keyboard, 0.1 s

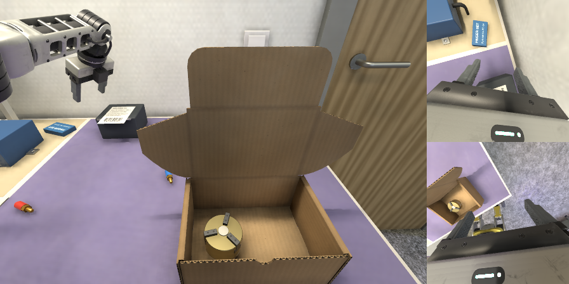R 283 76 148, 0 100 0, 95 0 -31, 110. L -386 216 589, -47 85 23, 44 0 90, 74. Base. Head 18 34. Camera 347, 0 56 83, 100 0 0

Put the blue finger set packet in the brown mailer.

L> a4 f3 s1
